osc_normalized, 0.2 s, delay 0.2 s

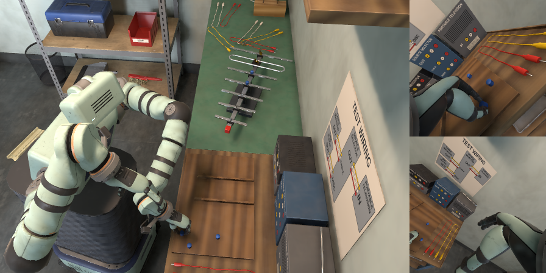R 484 -266 453, 0 0 -100, 100 0 0, 81, tips 13 -10 103, 18 89 104, 3 90 105. L 506 -130 25, 0 0 -100, -98 -21 0, 4, tips 13 -27 104, 13 -51 106, 5 -37 57. Base. Camera 747 -603 1134, -20 62 -76, 95 31 -1

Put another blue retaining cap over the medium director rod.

[0.000, 0.000, 0.000, 0.000, 0.000, 0.000, -1.00, 0.000, 0.000, 0.000, 0.000, 0.000, 0.000, 0.000, 0.000, 0.000, 0.015, 0.224, 0.136, 0.000, 0.000, 0.000, 1.00, 0.000, 0.000, 0.000, 0.000, 0.000, 0.000, 0.000, 0.000, 0.000, 0.000, 0.000, 0.000]
